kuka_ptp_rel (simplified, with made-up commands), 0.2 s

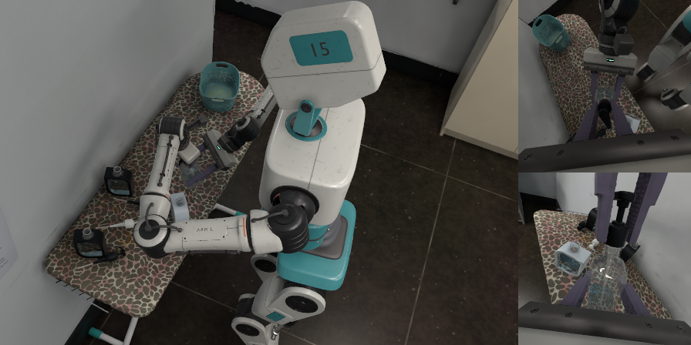R joints 38 59 -85 130 -3 -46 -135, 417 -107 811, 65 43 -62, 70 -66 28, 61. L joints 74 16 -77 101 81 -79 141, 401 -78 923, -1 -38 -92, -86 47 -18, 29. Torso joints 362. Base. Camera 48 920 2207, 8 -62 -78, -96 -25 10

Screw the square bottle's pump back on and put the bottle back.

R: GRIP(53.3)
L: PTP_REL {A1 -0.16, A2 -0.01, A3 -0.12, A4 0.09, A5 -0.20, A6 0.12, A7 0.09}
L: GRIP(0.0)
